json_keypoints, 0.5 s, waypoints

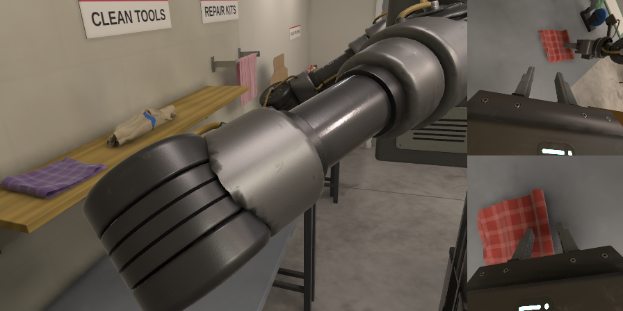R 521 3 18, 49 -12 -86, -30 -95 -4, 44. L 478 278 152, 35 -66 -66, -66 -67 33, 39. Base. Camera 128 759 637, 38 -84 -38, -92 -38 -8
{"right": {"points": [461.2, 17.0, 121.1, 530.0, 32.9, 19.0, 511.1, -27.8, 16.6]}, "left": {"points": [436.1, 358.0, 232.0, 458.1, 258.6, 162.0, 497.2, 298.3, 142.7]}, "base": [0.0, 0.0, 0.000]}

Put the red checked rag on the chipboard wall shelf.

{"right": {"points": [462.4, 20.0, 118.2, 529.3, 30.3, 16.0, 514.4, -17.8, 13.8]}, "left": {"points": [436.2, 357.8, 232.2, 458.2, 258.4, 162.2, 497.3, 298.1, 142.9]}}
